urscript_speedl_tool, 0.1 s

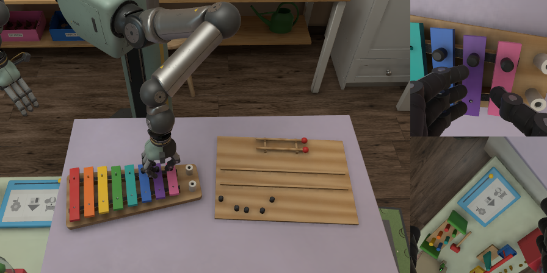R -610 1005 954, 0 100 0, 78 0 -63, 126, tips 0 -75 145, 23 74 147, 0 74 147, -23 74 147. L -132 1103 743, -7 100 0, 98 7 18, 24, tips 0 22 145, 23 -19 146, 0 -20 146, -23 -19 146. Base. Camera 1210, 0 79 62, 100 -1 0

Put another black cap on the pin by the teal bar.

speedl(in_tool([0.000, 0.000, 0.000, 0.00, 0.00, 0.00]), a=5) # right
rq_move(0) # right
set_thumb([0.000, 0.000, 0.000]) # right
set_index([0.000, 0.000, 0.000]) # right
set_middle([0.000, 0.000, 0.000]) # right
set_ring([0.000, 0.000, 0.000]) # right
speedl(in_tool([-0.108, 0.208, -0.015, -0.05, -0.01, 0.00]), a=5) # left
rq_move(205) # left
set_thumb([0.000, 0.000, 0.000]) # left
set_index([0.000, 0.000, 0.000]) # left
set_middle([0.000, 0.000, 0.000]) # left
set_ring([0.000, 0.000, 0.000]) # left
set_base([0.000, 0.000, 0.00])
